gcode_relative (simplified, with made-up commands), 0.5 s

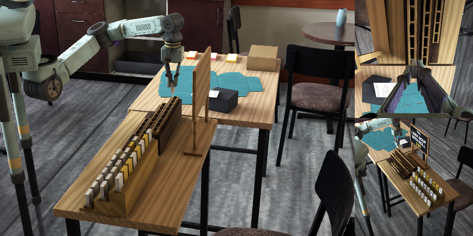R 736 29 172, -1 -1 -100, -91 41 0, 12. Base. Camera 438 -1716 852, 16 89 -43, 98 -18 0

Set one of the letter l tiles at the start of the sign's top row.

G91 G1 X7.4 Y10.1 Z-21.8 A0.0 B0.0 C0.0 S9.1
